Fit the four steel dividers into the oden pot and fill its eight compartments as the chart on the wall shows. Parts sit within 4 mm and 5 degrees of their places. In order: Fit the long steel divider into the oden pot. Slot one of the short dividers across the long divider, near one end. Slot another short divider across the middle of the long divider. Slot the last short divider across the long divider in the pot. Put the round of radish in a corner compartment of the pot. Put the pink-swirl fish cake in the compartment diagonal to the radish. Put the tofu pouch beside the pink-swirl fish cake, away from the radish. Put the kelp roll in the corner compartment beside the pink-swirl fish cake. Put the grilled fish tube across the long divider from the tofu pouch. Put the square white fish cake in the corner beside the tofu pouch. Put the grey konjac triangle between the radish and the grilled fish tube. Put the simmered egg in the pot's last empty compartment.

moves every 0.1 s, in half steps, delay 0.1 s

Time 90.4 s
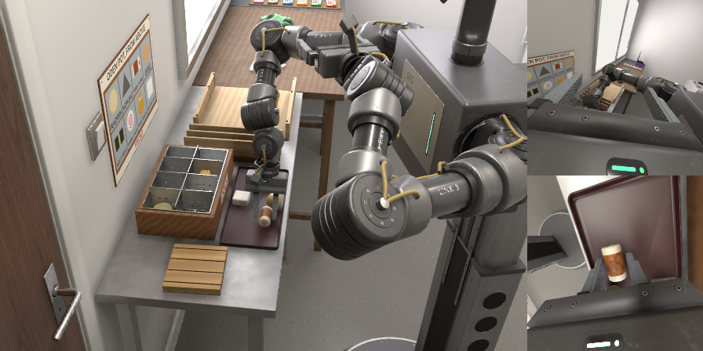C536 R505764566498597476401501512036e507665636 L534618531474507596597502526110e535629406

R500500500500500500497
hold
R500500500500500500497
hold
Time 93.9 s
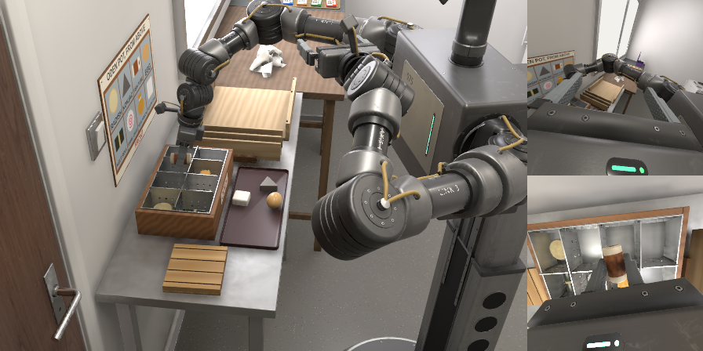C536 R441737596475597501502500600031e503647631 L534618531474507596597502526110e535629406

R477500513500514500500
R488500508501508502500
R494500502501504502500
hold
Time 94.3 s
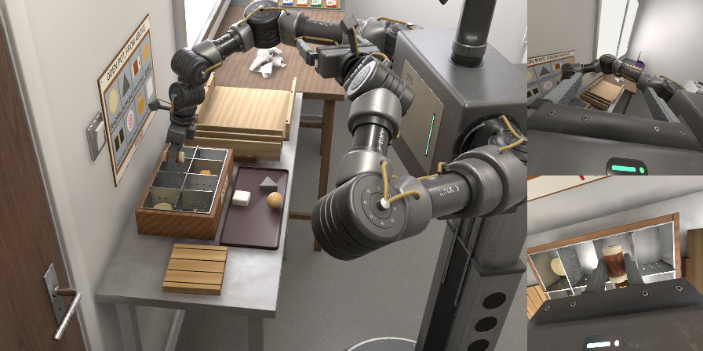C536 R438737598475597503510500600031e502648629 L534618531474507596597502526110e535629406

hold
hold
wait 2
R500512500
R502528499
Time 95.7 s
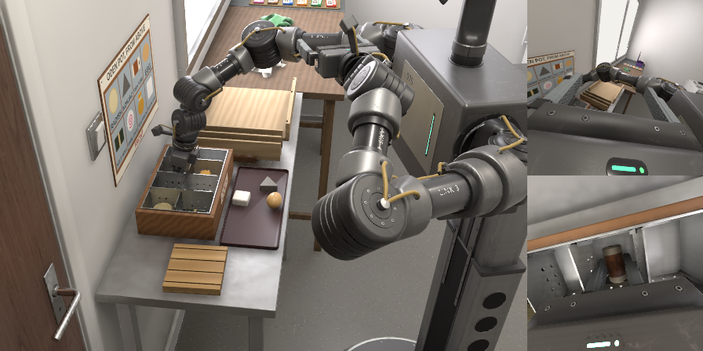C536 R438758598476597503510500600031e501661625 L534618531474507596597502526110e535629406

hold
R500500500
hold
hold
R500500500500500500506
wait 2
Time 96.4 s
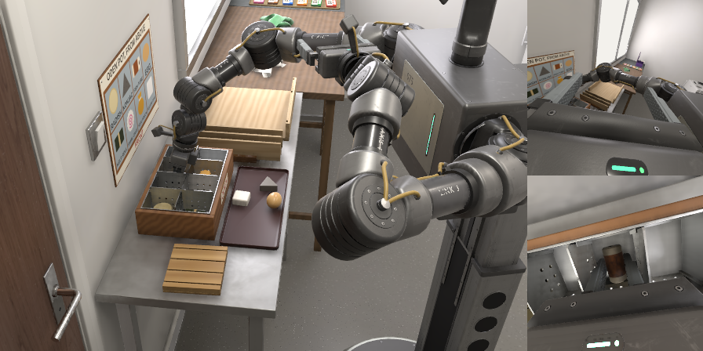C536 R438758598476597503510500600037e501661625 L534618531474507596597502526110e535629406

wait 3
R500490500
R500478500
R500456500
R502438499
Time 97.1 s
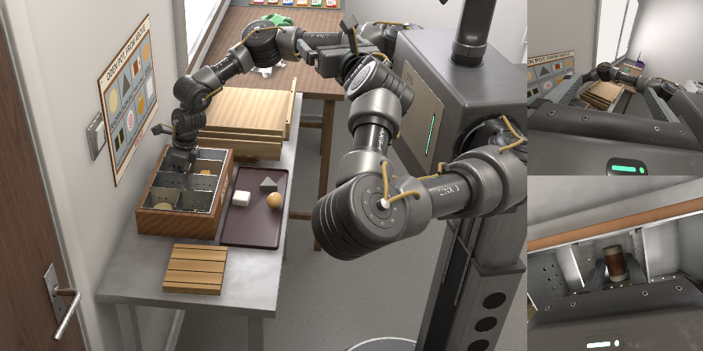C536 R438755598475597503510500600037e501658626 L534618531474507596597502526110e535629406

R500424500e502448514
R508422498500500500503
R543434491500502500500
R580454482500504500510
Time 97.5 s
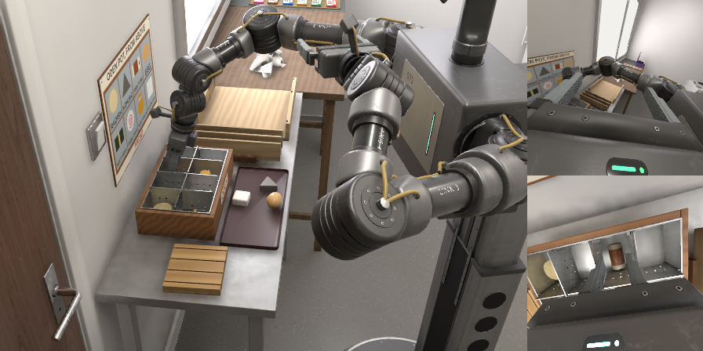C536 R439739598475597503510500599037e503648631 L534618531474507596597502526110e535629406

R602474478500506500500
R610492475500506500508
R611506475e514500527
R608516476499504498500e509502516
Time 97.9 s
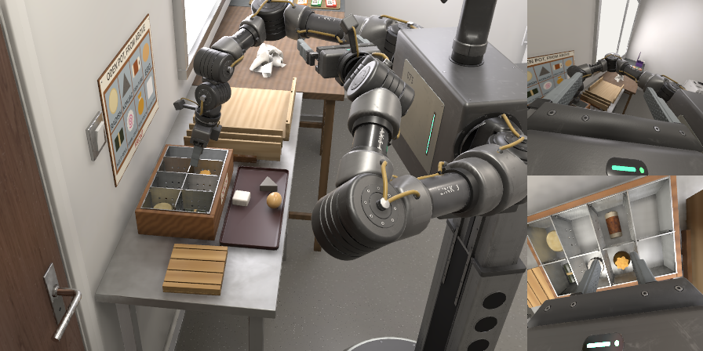C536 R461734593474597504514500599055e508646640 L534618532474507596597502526110e535629406

R597540477499506498500
R584564481500506500500
R567580486500506500500
R545576491500504500503
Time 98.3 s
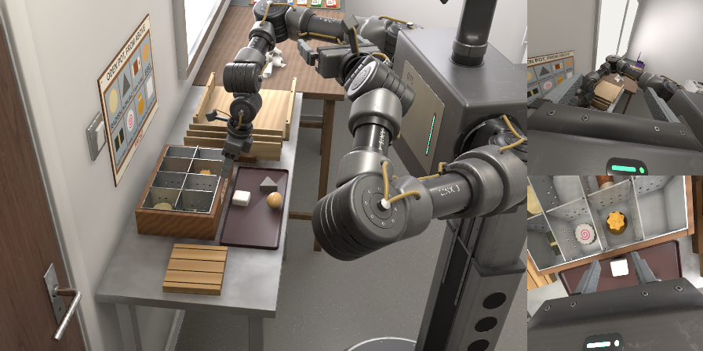C536 R480744589474596505517500598055e508653639 L534618531474507596597502526110e535629406

R529560493
R517538495500502500500
R510520497
R504508499
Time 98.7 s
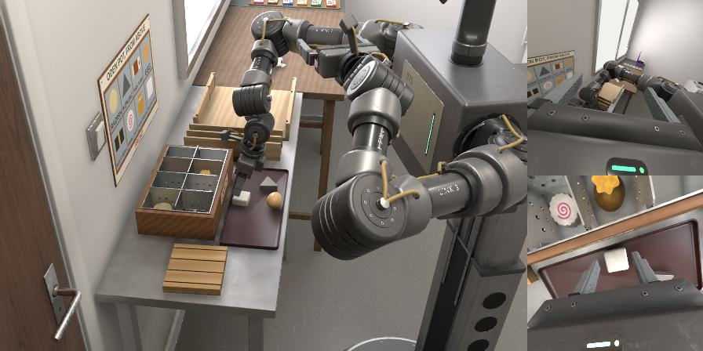C536 R486755587474596506519500598058e507660638 L534618531474507596597502526110e535629406

hold
hold
hold
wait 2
R502516499
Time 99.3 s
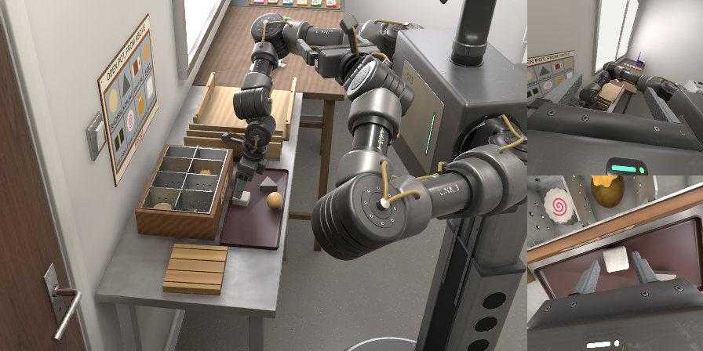C536 R486756587474596505519500598058e507660638 L534618531474507596597502526110e535629406

R500532500500500500497
R501538502
R500532500
R502522499
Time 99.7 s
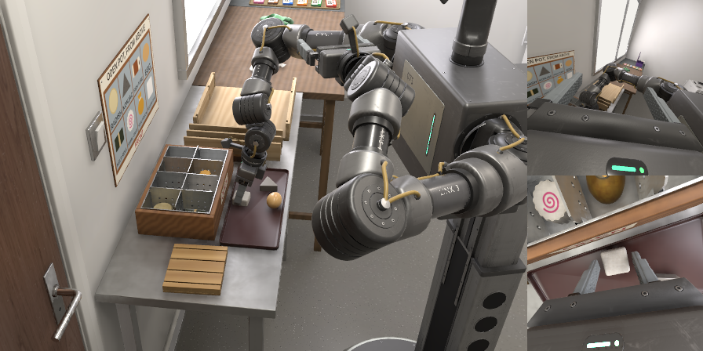C536 R486763587474597506519500598058e508665637 L534618531474507596597502526110e535629406

hold
R502502499
R500500500500500500497
hold
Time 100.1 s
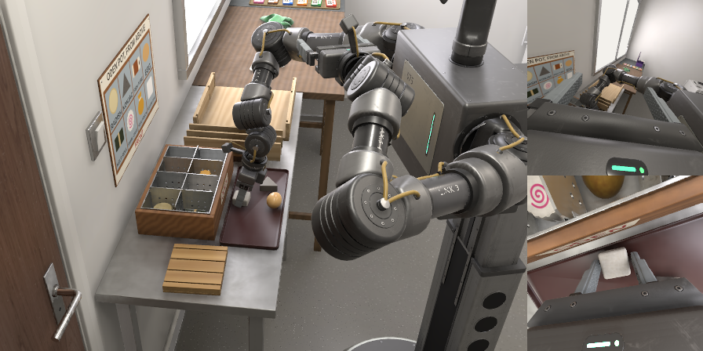C536 R486764587474596505520500598052e508666637 L534618531474507596597502526110e535629406

R500500500500502500497
hold
R500500500500500500497
hold
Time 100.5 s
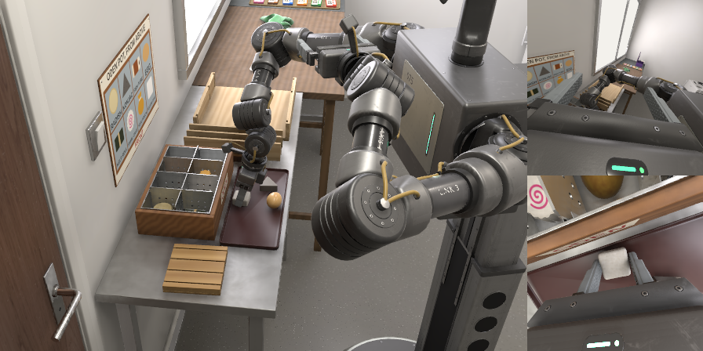C536 R486764587474596506520500598046e508666637 L534618531474507596597502526110e535629406

R500500500500500500497
hold
hold
hold
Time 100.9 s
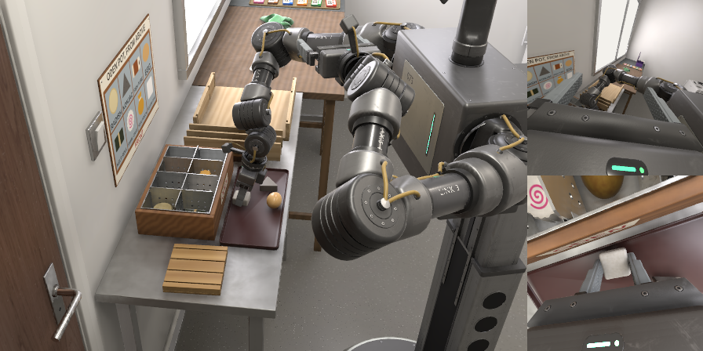C536 R486764587474596506520500598043e508666637 L534618531474507596597502526110e535629406

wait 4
R500482500
R500462500500498500500e495468504
R498438501500494500500
R497426503500490500500
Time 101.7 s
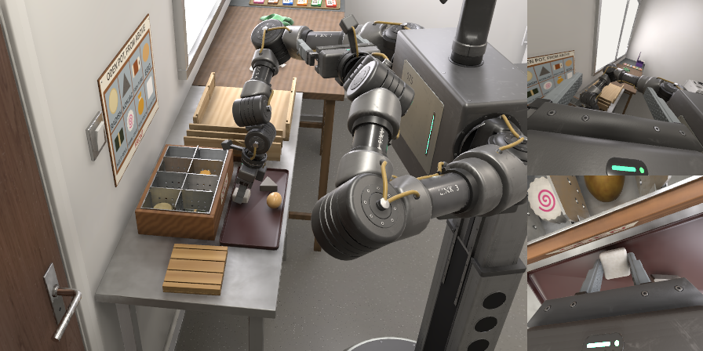C536 R486759588474596505519500598043e508660638 L534618531474507596597502526110e535629406

R494434506500478500500
R492454509501466498500
R490462509499462498500
R488462510500462500500
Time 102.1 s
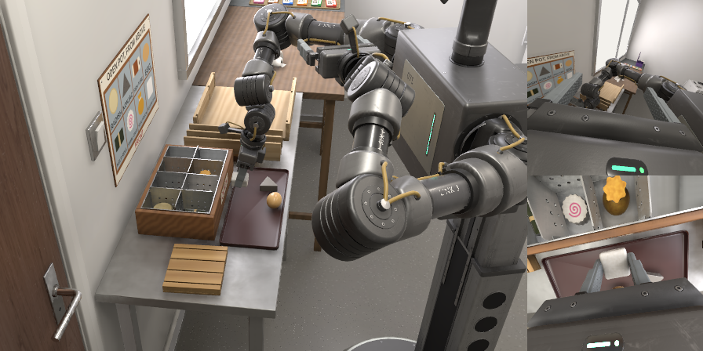C536 R485746589474597501500499600043e511653644 L534618531474507596597502526110e535629406

R489466512500462500500
R487468512500460500500
R486474515500460500500
R484478517500462500500
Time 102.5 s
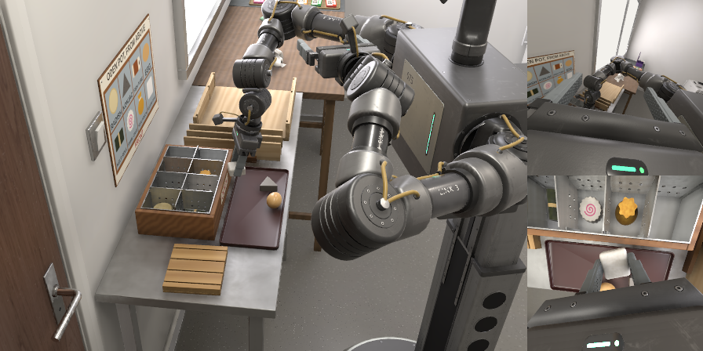C536 R482739591475597493471500596043e516649651 L534618531474507596597502526110e535629406

R483482520500462500500
R481486520500462500500
R479490521498460501500e519488521
R480494523498460501500
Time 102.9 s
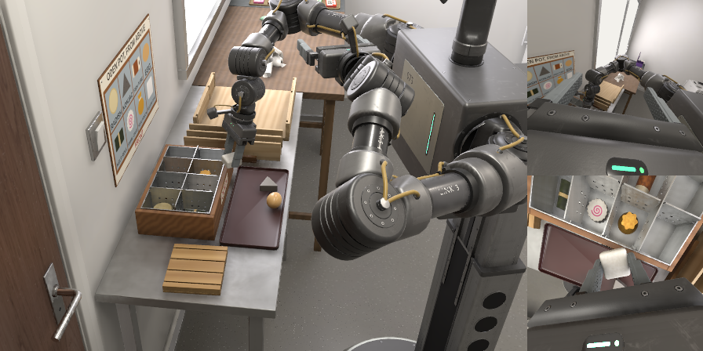C536 R478736596478597486445500584043e520647656 L534618532474507596597502526110e535629406

R478498525500462500500
R477500528500462500500
R477502528500460500500
R477504528500460500500
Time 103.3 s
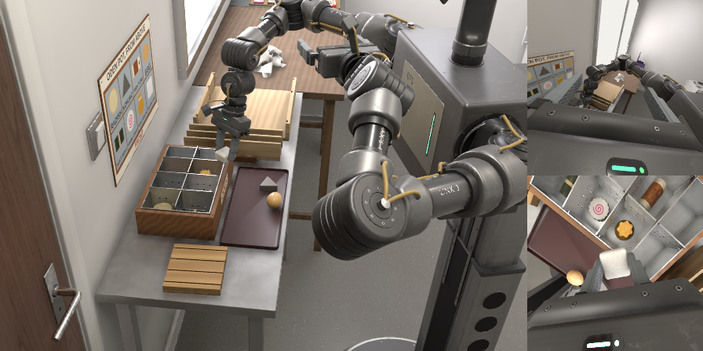C536 R474735601484597480424501564043e522646659 L534618531474507596597502526110e535629406

R475504528500462500500
R475502528501462502500
R477502528501462502500
R479502527500462500500
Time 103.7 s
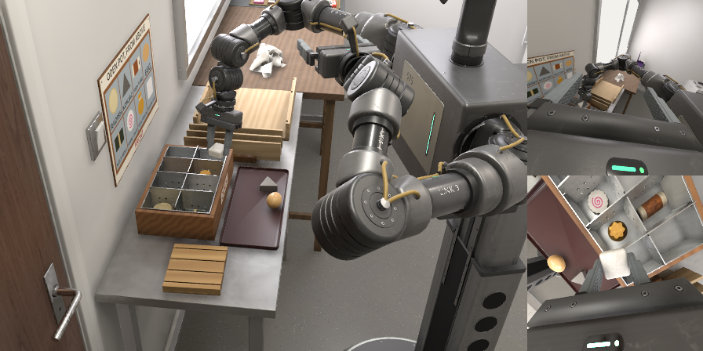C536 R468736607490597476408500540043e521646658 L534618531474507596597502526110e535629406

R479502527500464500500
R480502525502468499500
R487502519502476499500
R493500511500486500500
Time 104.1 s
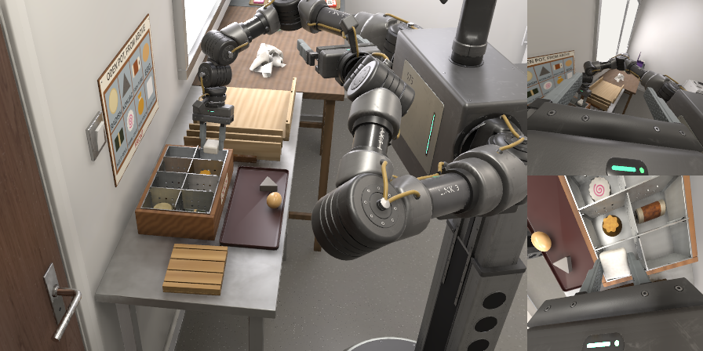C536 R464737613497597474401501516043e518645654 L534618532474507596597502526110e535629406

R495500506500492500500
R499500502
hold
hold
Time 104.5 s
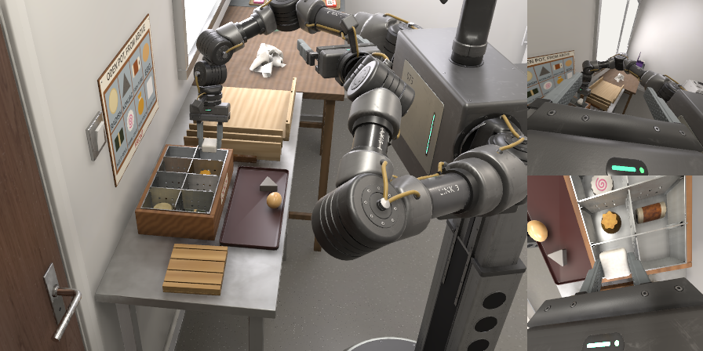C536 R463737614498597474401501510043e518645653 L534618531474507596597502526110e535629406

hold
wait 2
R500512500
R500528500
R499552498
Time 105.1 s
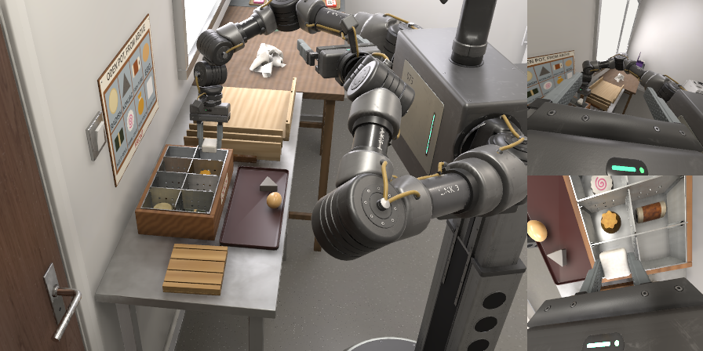C536 R463739614498597474401501511043e517647653 L534618531474507596597502526110e535629406

R499570498
R500572500
R500560500
R500542500
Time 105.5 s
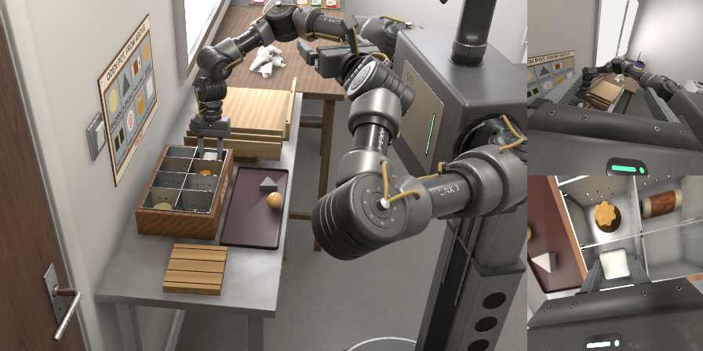C536 R463753614498597474401501510043e515655650 L534618531474507596597502526110e535629406

R499526498
R499512498
R500504500
hold
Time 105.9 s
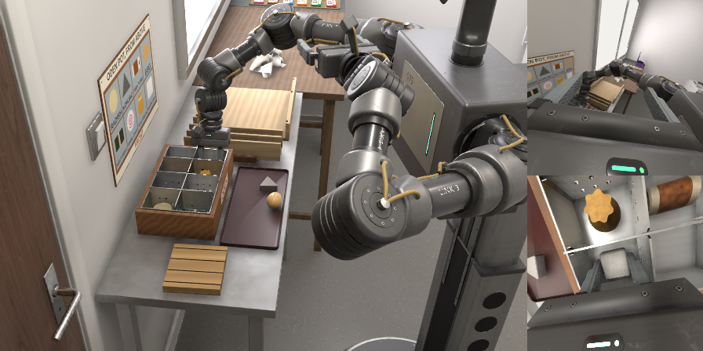C536 R463758614498597474401501511043e514657649 L534618531474507596597502526110e535629406

hold
R502500499500500500508
hold
R500500500
hold
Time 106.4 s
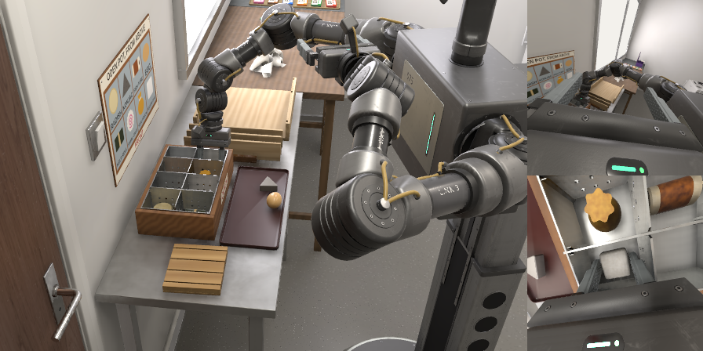C536 R463758614498597474401501511051e515657649 L534618531474507596597502526110e535629406

hold
hold
R500490500
R500478500e501482504
R500456500e505468509
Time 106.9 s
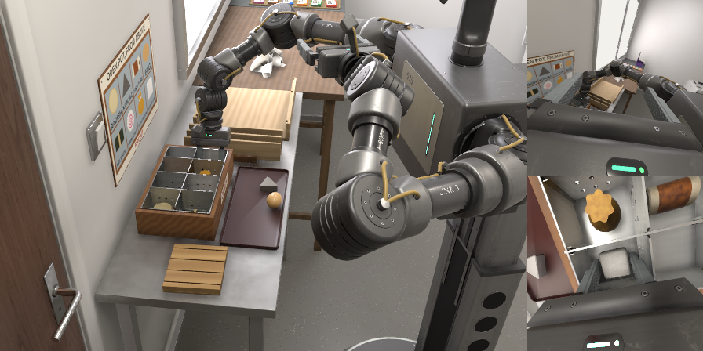C536 R463756614498597474401501510051e515655649 L534618532474507596597502526110e535629406

R502438499
R502424499
R506422498500496500500
R533434490500484500500
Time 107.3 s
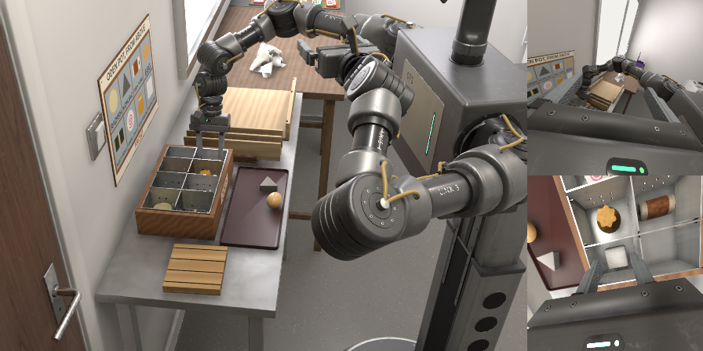C536 R463741614498597474400500510051e517647653 L534618531474507596597502526110e535629406

R566454482500472500504
R587480476500466500500
R594504474502464499505
R589526475501464498500
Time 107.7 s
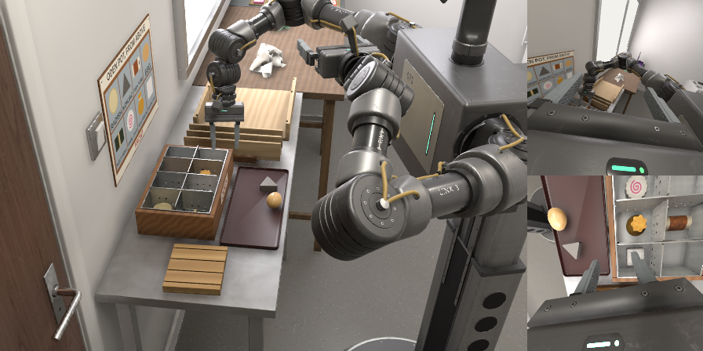C536 R480736609503597475401500486056e523644659 L534618532474507596597502526110e535629406

R579544478499464498500
R573558480499464498500e499520502
R569566481500464500500
R562562485500468500500
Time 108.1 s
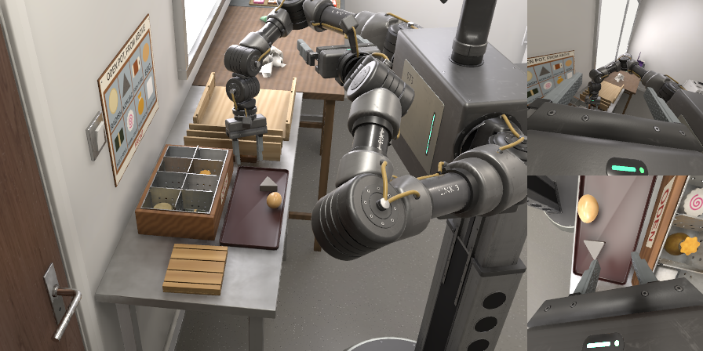C536 R496747605510597477408500460056e524648660 L534618531474507596597502526110e535629406

R551552489500474500500
R537536491500482500500
R523524493500488500500
R511512497
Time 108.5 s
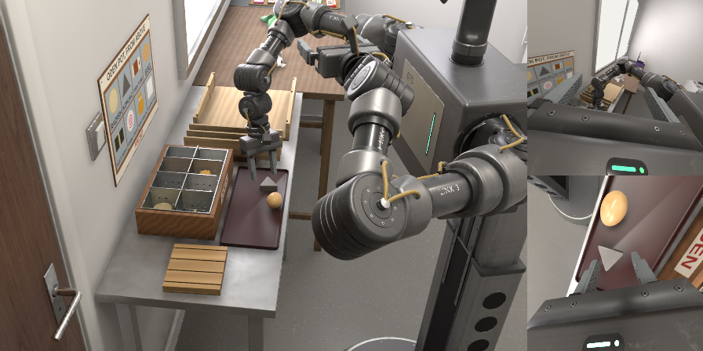C536 R504756603513597479415500447056e523653659 L534618531474507596597502526110e535629406

R506504498500498500500
hold
R500500500
hold
R500500500
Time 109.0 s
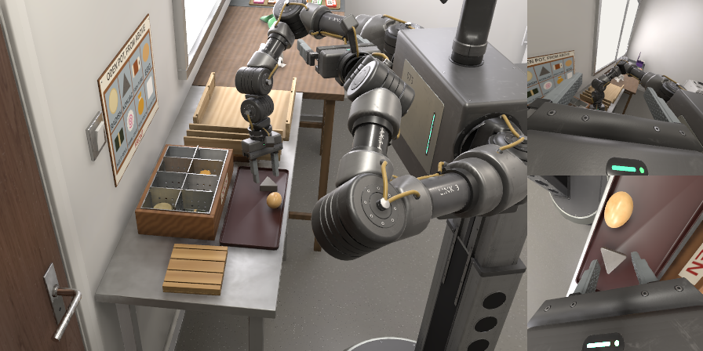C536 R505756602514597479416500446056e523653659 L534618531474507596597502526110e535629406

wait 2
R500516500
R499530498500500500497
R499534498
R498530501
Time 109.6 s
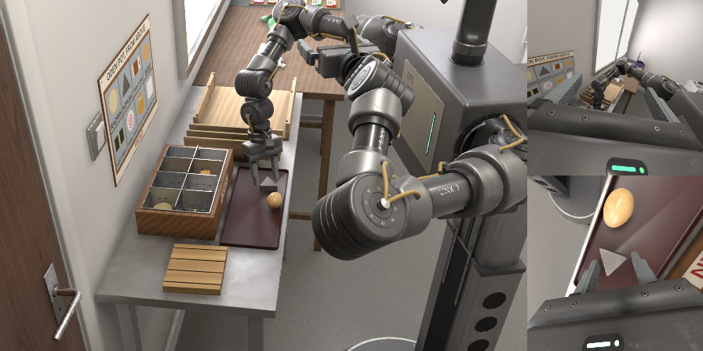C536 R505760602514597479416500446056e522656657 L534618531474507596597502526110e535629406

R500520500
R500508500
R502502499
R502500499500500500497
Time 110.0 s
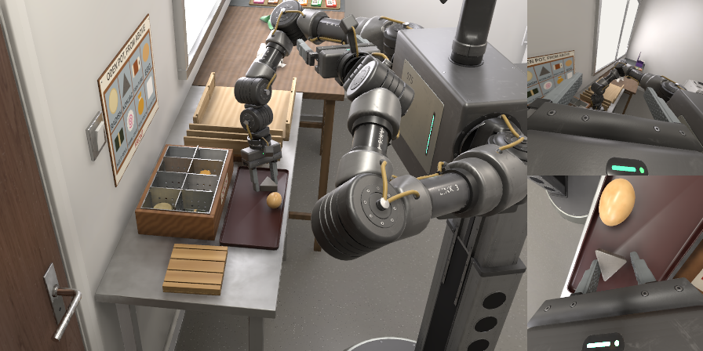C536 R505764602514597479415500447053e522658657 L534618531474507596597502526110e535629406

hold
R500500500500500500497
hold
R500500500500500500497
